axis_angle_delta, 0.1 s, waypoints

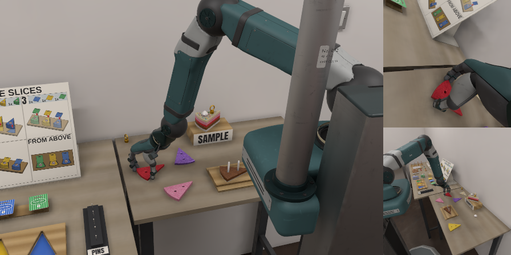R 458 406 14, 1 0 -100, 72 70 1, 57, tips 15 9 124, 21 79 125, 4 83 125. Base. Camera -562 445 785, 84 -16 -51, -17 -98 2

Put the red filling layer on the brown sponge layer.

position: 0.0 0.0 0.0; rotation: 0.32 -0.75 -0.58 0.3; gripper: 4.1; thumb: 0.0 0.7 0.0; index: 0.0 -0.2 0.0; middle: 0.0 -0.2 0.0
base: 0.0 0.0 0.0
